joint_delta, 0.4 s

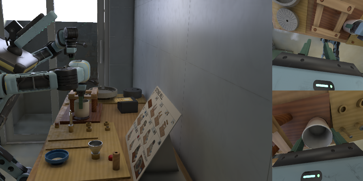R joints 124 -3 -91 85 -85 90 -92, 440 98 899, -2 -2 -100, 0 -100 2, 83. L joints 144 67 -77 122 117 -113 61, 371 316 1080, 0 1 -100, -2 -100 -1, 44. Torso joints 357. Base. Camera 561 -1394 1358, 12 96 -24, 99 -12 3

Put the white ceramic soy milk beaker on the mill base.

R496513498527492490514490 B500500500
